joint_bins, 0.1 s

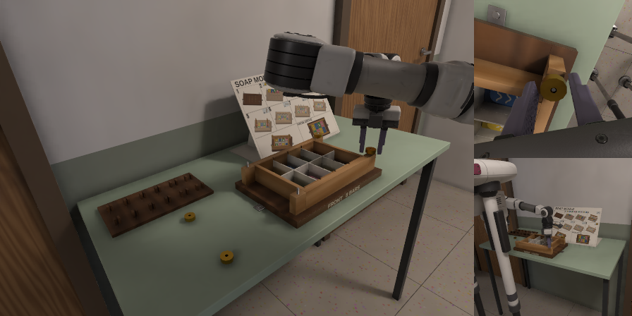R joints -47 102 92 139 84 80 -30, 535 -125 89, 0 0 -100, -88 -48 0, 35. Torso joints 638. Base. Camera 168 612 445, 73 -53 -44, -61 -79 -7

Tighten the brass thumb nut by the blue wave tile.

128 131 129 128 127 125 84 81 128 128 128 128
